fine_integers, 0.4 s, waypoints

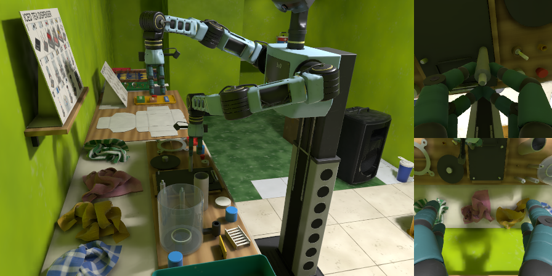R 567 -35 1202, 0 0 -100, 0 100 0, 112, tips 19 -66 131, 19 66 131, -19 66 131, -19 -66 131. L 409 -79 903, 1 1 -100, -19 -98 -1, 10, tips 19 13 129, 19 -13 130, -19 -4 127, -19 4 127. Base. Camera 640 1082 1484, -21 -89 -40, -97 23 2
56653,-3454,120191,10,31413,-25,11170,1857,-6585,13116,1857,6569,13122,-1857,6569,13122,-1857,-6569,13122,40948,-7931,90297,-31188,2942,-211,987,1857,1265,12948,1857,-1342,13035,-1857,-445,12729,-1857,448,12733,0,0,0

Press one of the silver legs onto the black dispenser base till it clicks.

56853,-3511,120100,15,31425,-19,11170,1857,-6583,13117,1857,6567,13123,-1857,6567,13123,-1857,-6567,13123,40957,-7795,88958,-31178,2939,43,0,1857,-2179,10572,1857,3458,8535,-1857,3388,8862,-1857,-3390,8865,-9,-19,-1
